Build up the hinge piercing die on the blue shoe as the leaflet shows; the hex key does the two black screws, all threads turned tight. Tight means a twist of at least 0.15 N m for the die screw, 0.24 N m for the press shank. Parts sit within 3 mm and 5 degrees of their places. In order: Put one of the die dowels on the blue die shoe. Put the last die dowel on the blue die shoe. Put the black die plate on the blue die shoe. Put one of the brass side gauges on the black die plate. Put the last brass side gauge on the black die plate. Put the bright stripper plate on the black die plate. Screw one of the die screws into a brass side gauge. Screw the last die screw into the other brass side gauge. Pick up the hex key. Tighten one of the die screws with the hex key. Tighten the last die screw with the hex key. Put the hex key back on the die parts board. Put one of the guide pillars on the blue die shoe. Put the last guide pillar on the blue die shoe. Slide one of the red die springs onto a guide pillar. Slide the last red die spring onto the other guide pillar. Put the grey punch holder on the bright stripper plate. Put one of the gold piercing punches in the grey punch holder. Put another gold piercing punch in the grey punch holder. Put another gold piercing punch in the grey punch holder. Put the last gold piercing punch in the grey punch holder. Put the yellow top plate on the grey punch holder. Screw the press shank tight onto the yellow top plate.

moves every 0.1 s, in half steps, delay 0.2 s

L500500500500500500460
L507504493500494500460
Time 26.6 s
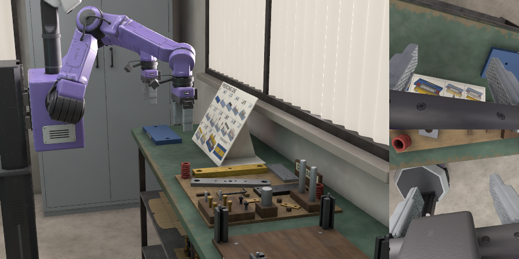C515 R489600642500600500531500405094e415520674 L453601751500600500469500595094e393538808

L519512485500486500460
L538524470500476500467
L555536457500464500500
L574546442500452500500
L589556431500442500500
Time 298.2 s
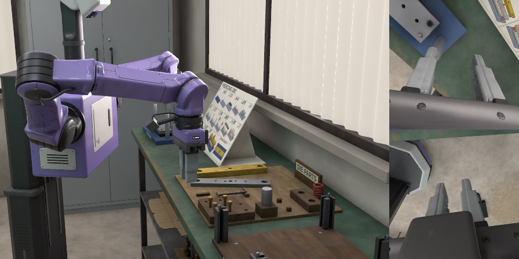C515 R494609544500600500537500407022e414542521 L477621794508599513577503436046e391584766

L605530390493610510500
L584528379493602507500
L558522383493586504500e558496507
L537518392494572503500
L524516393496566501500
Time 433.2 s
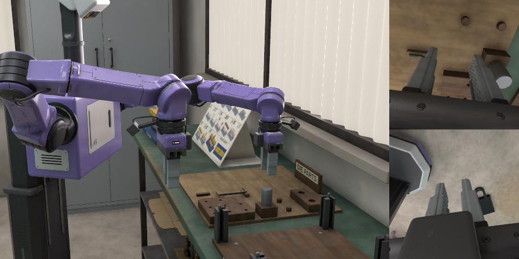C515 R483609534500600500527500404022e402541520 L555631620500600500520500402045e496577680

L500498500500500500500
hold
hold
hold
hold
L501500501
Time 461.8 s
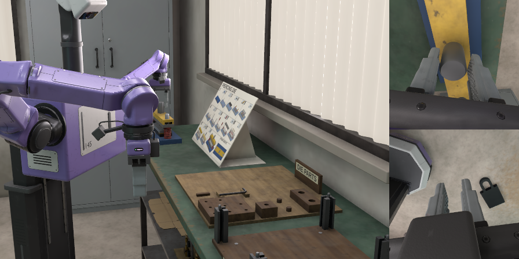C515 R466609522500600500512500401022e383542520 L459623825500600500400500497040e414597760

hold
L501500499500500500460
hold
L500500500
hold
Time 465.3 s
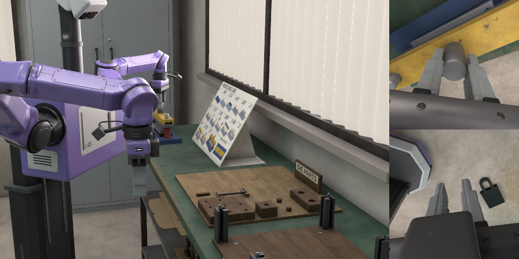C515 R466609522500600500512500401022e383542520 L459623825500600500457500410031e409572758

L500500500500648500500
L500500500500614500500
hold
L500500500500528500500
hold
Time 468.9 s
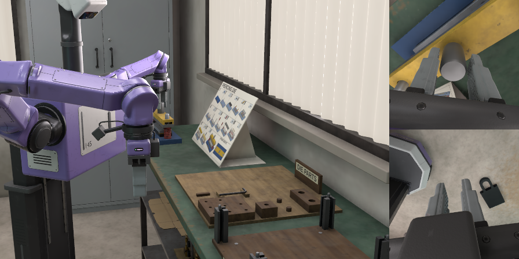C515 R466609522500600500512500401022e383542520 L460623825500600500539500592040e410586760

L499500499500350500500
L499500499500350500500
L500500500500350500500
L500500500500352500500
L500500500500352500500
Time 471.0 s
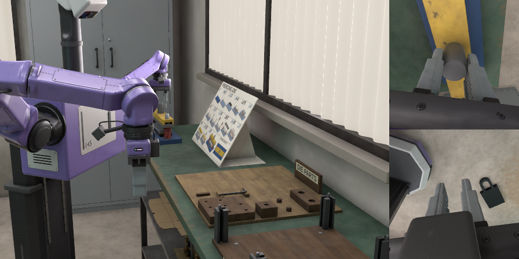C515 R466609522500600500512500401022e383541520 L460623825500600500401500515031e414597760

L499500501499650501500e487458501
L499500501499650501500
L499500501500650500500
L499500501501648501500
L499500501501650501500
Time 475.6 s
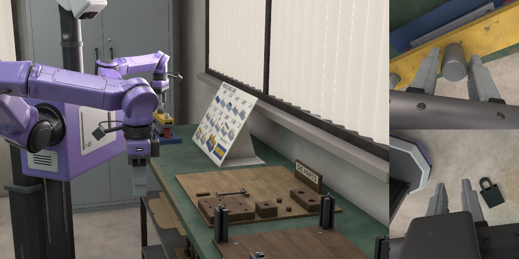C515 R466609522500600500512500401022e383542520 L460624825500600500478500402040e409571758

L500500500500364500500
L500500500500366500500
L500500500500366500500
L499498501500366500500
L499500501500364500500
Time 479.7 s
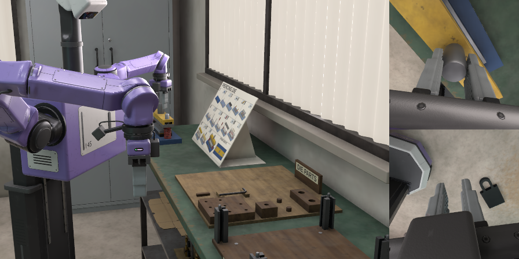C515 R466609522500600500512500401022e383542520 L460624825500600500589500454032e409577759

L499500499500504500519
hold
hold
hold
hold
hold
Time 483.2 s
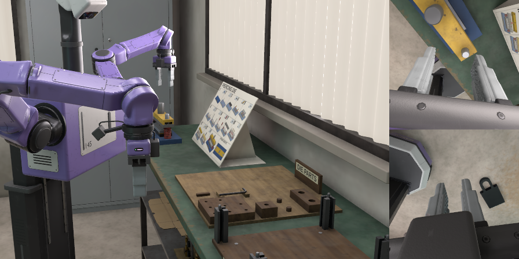C515 R466609522500600500512500401022e383542520 L465595813500600500588500452051e408562755

done
